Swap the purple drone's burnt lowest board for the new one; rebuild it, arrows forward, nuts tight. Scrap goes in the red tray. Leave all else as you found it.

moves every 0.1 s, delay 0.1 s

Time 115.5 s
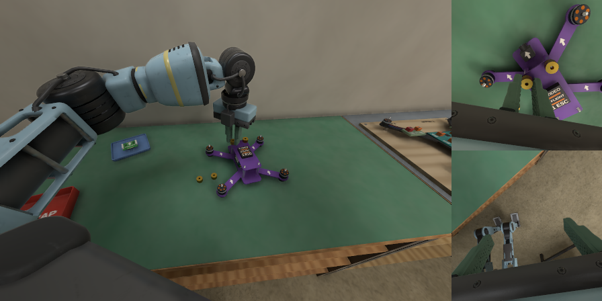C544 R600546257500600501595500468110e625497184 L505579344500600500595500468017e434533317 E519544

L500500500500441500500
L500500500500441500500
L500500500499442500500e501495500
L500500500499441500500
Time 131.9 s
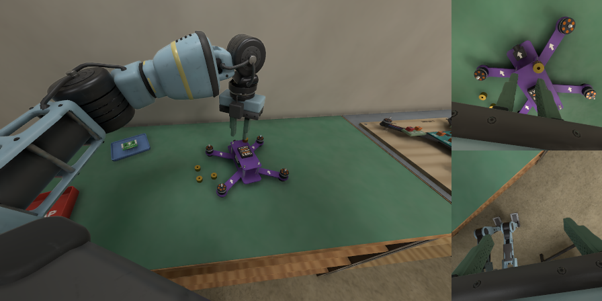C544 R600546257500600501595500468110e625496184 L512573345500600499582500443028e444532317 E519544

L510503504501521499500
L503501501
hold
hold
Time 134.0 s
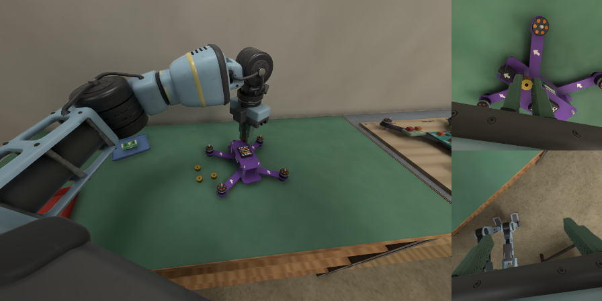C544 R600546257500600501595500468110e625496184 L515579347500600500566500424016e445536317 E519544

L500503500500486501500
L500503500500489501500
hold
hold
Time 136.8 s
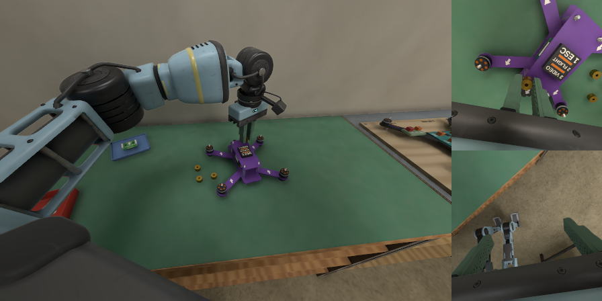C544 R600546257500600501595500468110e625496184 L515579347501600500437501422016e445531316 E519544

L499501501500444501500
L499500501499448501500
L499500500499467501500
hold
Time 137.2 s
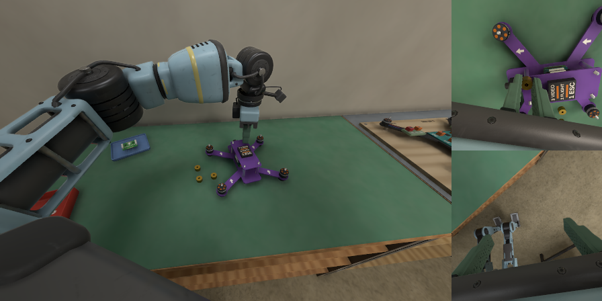C544 R600546257500600501595500468110e625496184 L515579347500600501502501400016e445531316 E519544

hold
hold
L499500500500500500510
L499500500500500500509
hold
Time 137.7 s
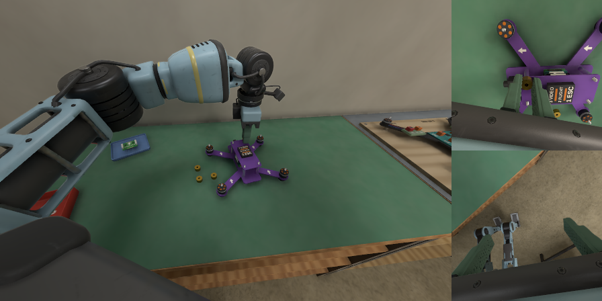C544 R600546257500600501595500468110e625496184 L515579347500600501504501400024e445531316 E519544

hold
L501500500499513501500
L500500500500536500500
L500500500500553499500e498499500
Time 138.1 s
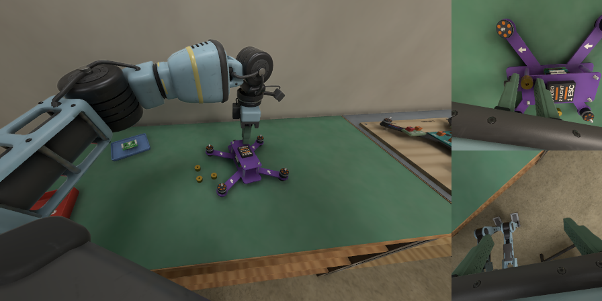C544 R600546257500600501595500468110e625496184 L515579347500600500489500401025e445531316 E519544

L500500500500559499500
L500500500501559500500
L500500500501559500500
L500500500500559500500
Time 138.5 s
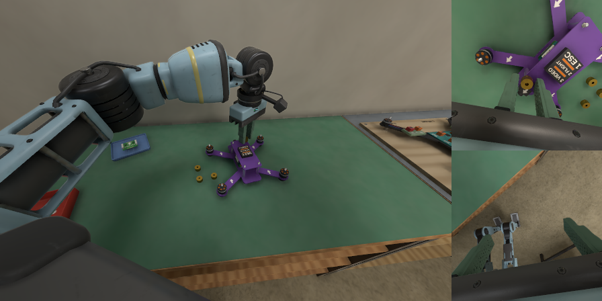C544 R600546257500600501595500468110e625496184 L515579347500600500417500444025e445531316 E519544

L500501500500559499500
L500501500500559499500
L500500500500559500500
L500499500501559500500
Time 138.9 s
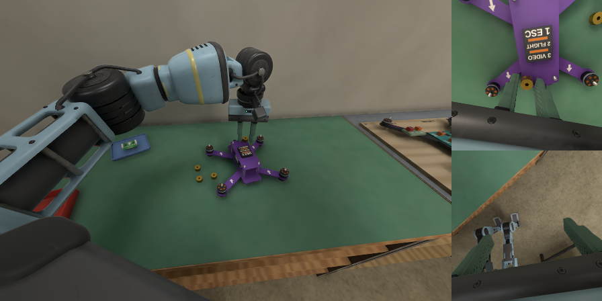C544 R600546257500600501595500468110e625496184 L515579347500600500404500528025e445533316 E519544

L500500500501559499500
L500500500500559499500
L500500500500559500500
L500500500500559500500
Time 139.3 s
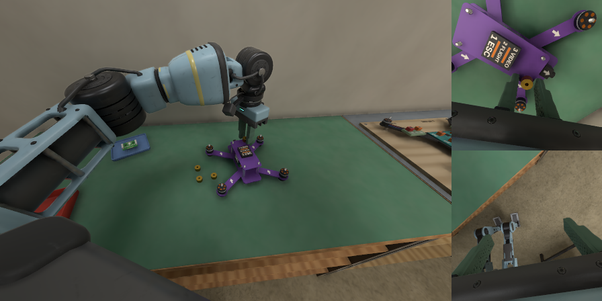C544 R600546257500600501595500468110e625496184 L515579347500600500460500592025e445534317 E519544

L500500500500560499500e499498500
L500500500500560499500
L500500500500559500500
L500501500500559500500
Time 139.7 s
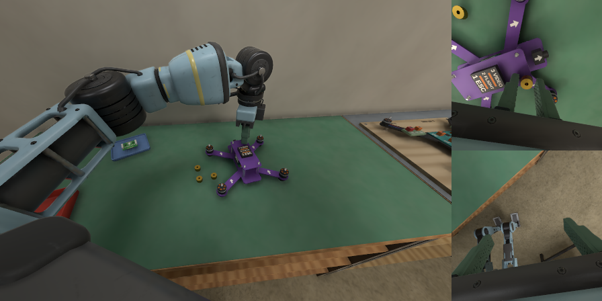C544 R600546257500600501595500468110e625496184 L515579347500600500546500589025e446534317 E519544

L500500500500559499500
L500500500500559499500
L500500500501559499500
L500500500501559500500
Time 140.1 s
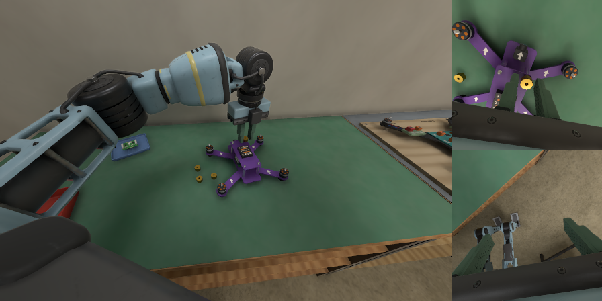C544 R600546257500600501595500468110e625496184 L515579347500600500598500521025e445535317 E519544

L500500500500559500500
L500500500500559500500
L500500500500559499500
L500500500500546499500
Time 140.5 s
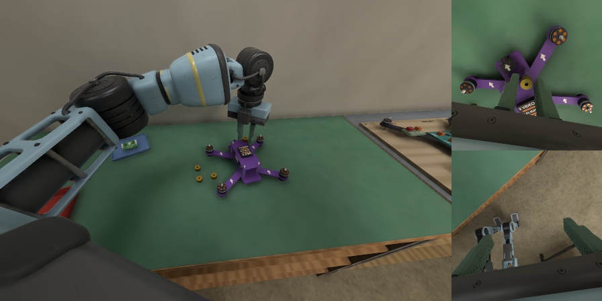C544 R600546257500600501595500468110e625496184 L515579347500600500579500438025e445536317 E519544

L500500500500523500500
hold
hold
hold
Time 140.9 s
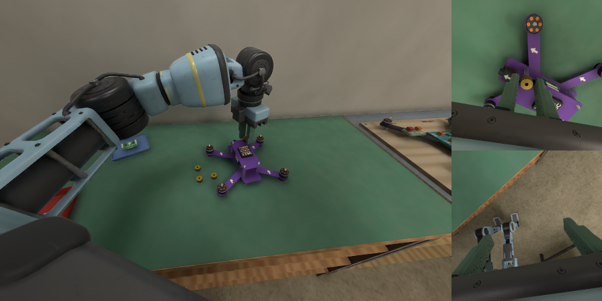C544 R600546257500600501595500468110e625496184 L515579347500600500556500417025e446536317 E519544

L500500500500500500489
hold
hold
hold
L500500500500486500500
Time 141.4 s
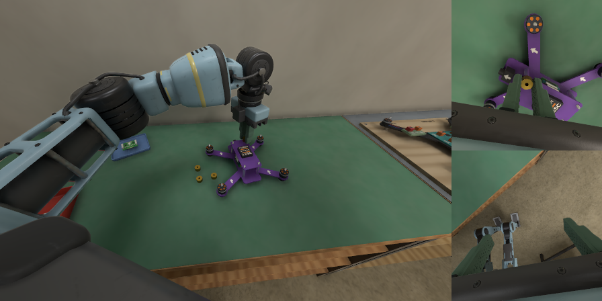C544 R600546257500600501595500468110e625496184 L515579347500600500556500417017e446536317 E519544

L500500500500463500495e499497500
L500500500500447500500
L500500500500442501500
L500500500500441501500
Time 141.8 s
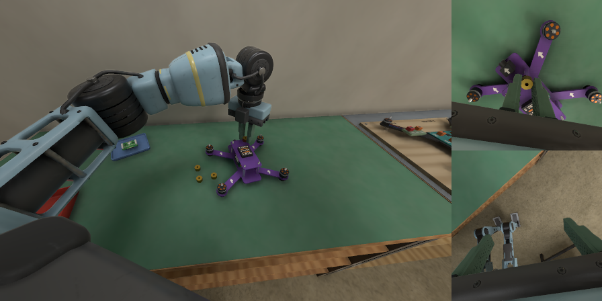C544 R600545257500600501595500468110e625496184 L515579347500600500592500461017e445535317 E519544

L500500500500441501500
L500500500500441500500
L500500500500441500500
L500500500500441500500
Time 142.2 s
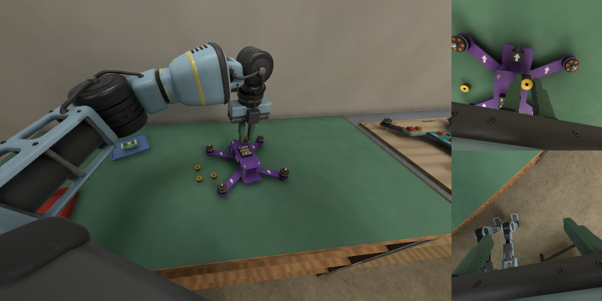C544 R600545257500600501595500468110e625496184 L515579347500600500589500546017e445535317 E519544

L500500500499441501500e500495499
L500500500499441501500
L500500500500441501500
L500500500500441500500
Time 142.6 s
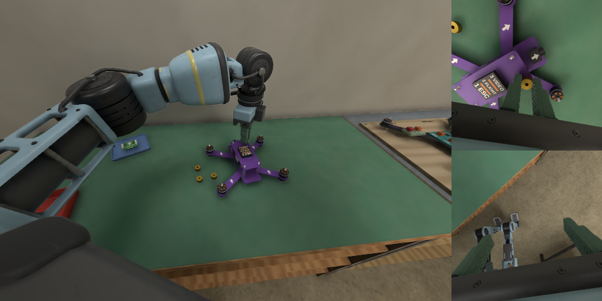C544 R600546257500600501595500468110e625496184 L515579347500600500521500598017e445534317 E519544

L500500500500441500500
L500500500499441500500
L500500500499441501500
L500500500499441501500
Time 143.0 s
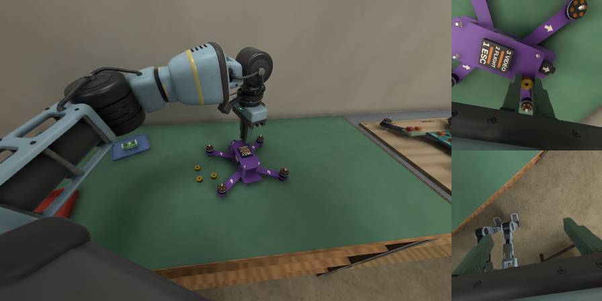C544 R600546257500600501595500468110e625496184 L515579347501600500438500579017e445533317 E519544

L500500500500441501500
L500500500500441500500
L500500500500440500500e500494500
L500500500500440501500
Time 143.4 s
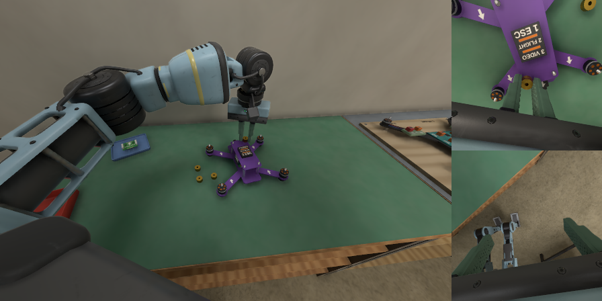C544 R600546257500600501595500468110e625496184 L515579347500600500400500503017e445532316 E519544

L500500500499441501500
L500500500499441501500
L500500500500441501500
L500500500500441501500
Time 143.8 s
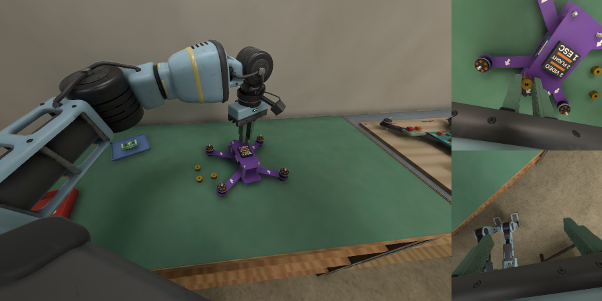C544 R600546257500600501595500468110e625496184 L515579347500600500435500424017e445531316 E519544

L500500500500441501500
L500500500500454500500
L500500500500478500500
L500500500499494500500
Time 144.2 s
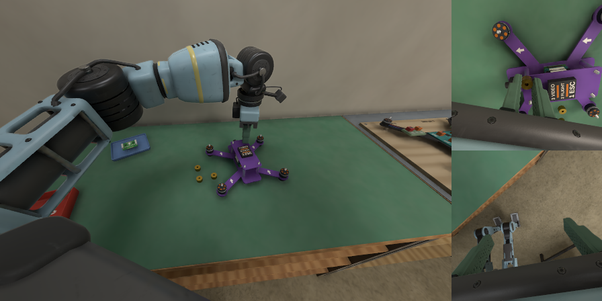C544 R600546257500600501595500468110e625496184 L515579347500600501502501400017e445530316 E519544

hold
hold
L500500500500500500510
L500500500500500500508
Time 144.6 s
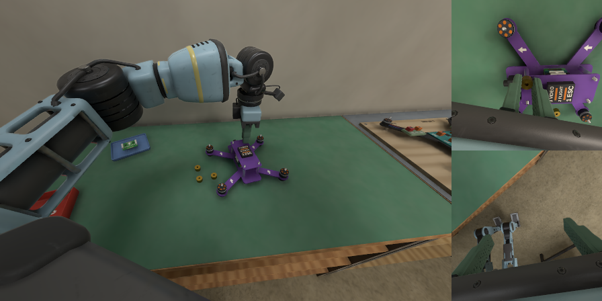C544 R600546257500600501595500468110e625496184 L515579347500600500504500400017e445530316 E519544

hold
hold
L500500500500514500500
L500500500500537500500
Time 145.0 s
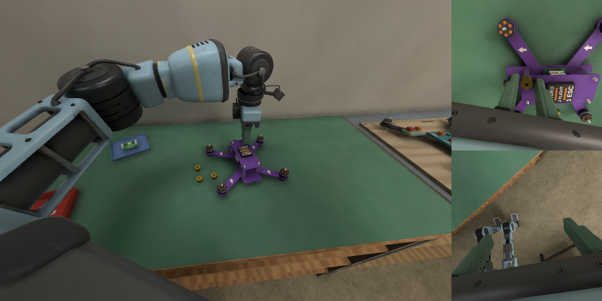C544 R600546257500600501595500468110e625496184 L515579347500600500502500400025e445530316 E519544

L500500500500553500500
L500500500500558499500
L500500500500559499500
L500500500501559499500
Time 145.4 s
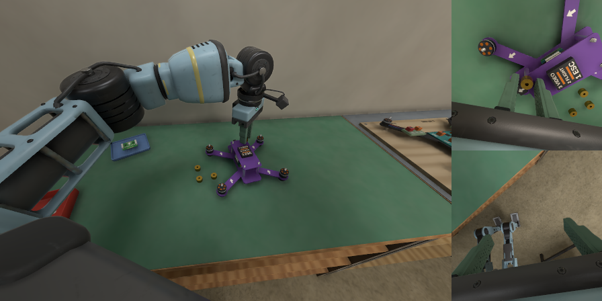C544 R600546257500600501595500468110e625496184 L515579347500600500432500427025e445532316 E519544

L501500500501559500500
L500500500500559500500e502499500
L500500500500559500500
L500500500500560499500
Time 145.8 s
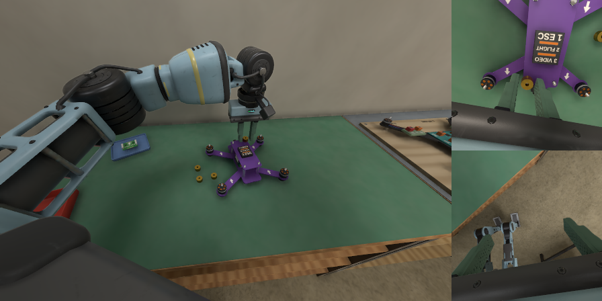C544 R600546257500600501595500468110e625496184 L515579347500600500400500506025e445532316 E519544

L500500500500559499500
L499500500500559499500
L500500500501559499500
L500500500501559499500
